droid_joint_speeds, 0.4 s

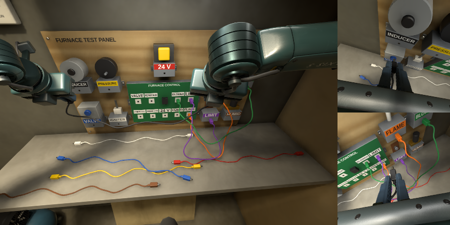R joints 124 34 -99 123 -106 91 -78, 461 -121 288, 69 -16 -71, -25 -97 -2, 12. L joints 138 68 -123 123 -109 71 -114, 496 316 268, 69 12 -71, 16 -99 -1, 12. Torso joints 385. Base. Head 0 35. Camera 117 0 480, 81 0 -58, 0 -100 0

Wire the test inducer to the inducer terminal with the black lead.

[-0.02, -0.11, 0.01, -0.10, -0.03, -0.03, -0.04, 1.00, -0.06, -0.02, 0.02, -0.16, 0.07, -0.14, -0.24, 1.00, 0.000, 0.000, 0.000, 0.000, 0.00, 0.00]
